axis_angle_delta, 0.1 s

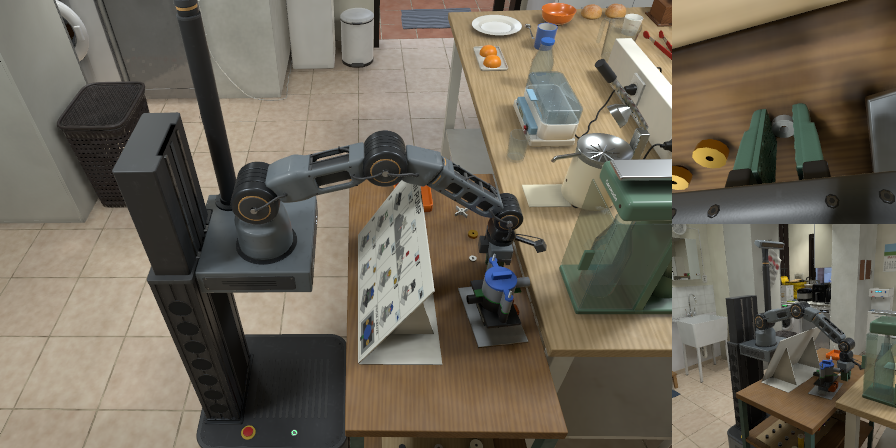R 656 -4 893, 1 0 -100, -6 -100 0, 18. Base. Camera 301 -969 1964, -4 72 -69, 100 2 -4

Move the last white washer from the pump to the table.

position: 0.0 0.0 0.0; gripper: 3.0
